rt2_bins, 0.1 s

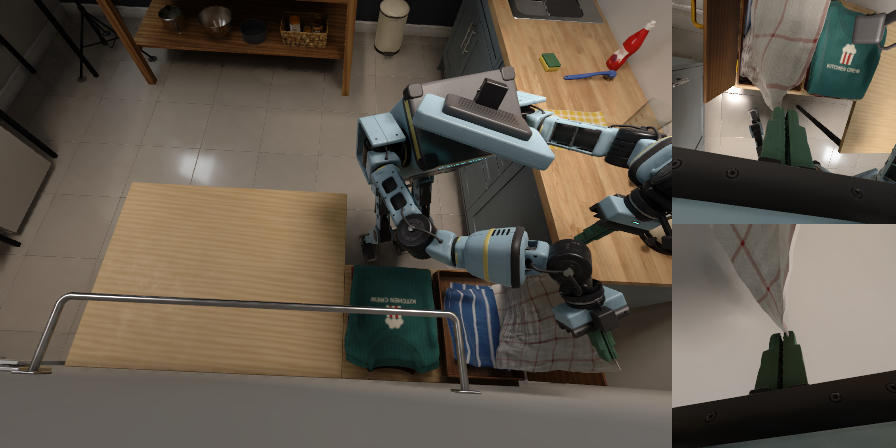R 739 -27 481, 86 24 -45, -12 95 27, 2. L 513 69 484, 9 -27 -96, -36 -90 22, 2. Base. Camera 609 -578 1131, -39 14 -91, 27 96 4

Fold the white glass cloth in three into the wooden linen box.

0 126 122 125 128 131 126 255 126 122 125 128 128 128 255 128 128 128
